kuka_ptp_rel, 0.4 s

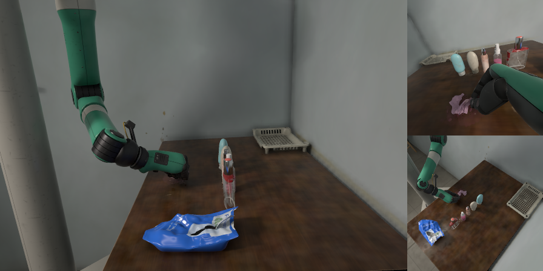R joints 107 -28 108 55 -86 -43, 236 -198 20, 57 37 -73, 55 -84 0, 0, tips 22 47 152, 25 66 154, 9 56 79. Camera -293 -857 385, 68 69 -27, 70 -71 -5

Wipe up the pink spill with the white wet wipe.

PTP_REL {A1 5.32, A2 -0.81, A3 0.38, A4 -0.84, A5 -3.99, A6 -3.42}
